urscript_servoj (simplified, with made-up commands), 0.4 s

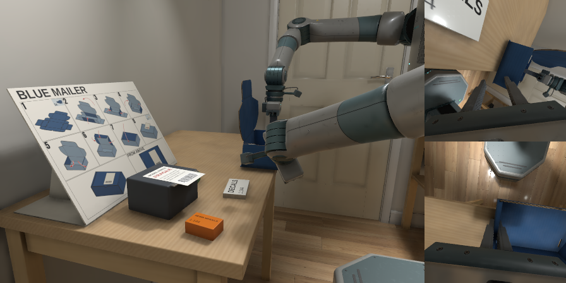R joints 96 20 -125 103 -93 57 -98, 552 -87 781, 0 -1 -100, -2 100 -1, 9. L joints 44 66 -75 102 -46 43 -154, 491 228 788, 5 -86 -50, 50 -41 76, 54. Torso joints 688. Base. Camera 441 1036 1055, 30 -92 -24, -95 -31 0
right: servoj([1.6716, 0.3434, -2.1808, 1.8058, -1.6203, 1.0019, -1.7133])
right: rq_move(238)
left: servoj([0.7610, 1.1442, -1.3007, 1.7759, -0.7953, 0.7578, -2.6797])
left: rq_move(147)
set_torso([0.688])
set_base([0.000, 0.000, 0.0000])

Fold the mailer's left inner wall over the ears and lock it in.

right: servoj([1.6586, 0.3269, -2.1916, 1.7897, -1.6251, 1.0081, -1.7134])
right: rq_move(254)
left: servoj([0.8138, 1.0812, -1.3333, 1.7969, -0.8281, 0.7477, -2.6179])
set_base([0.000, 0.000, -0.0003])
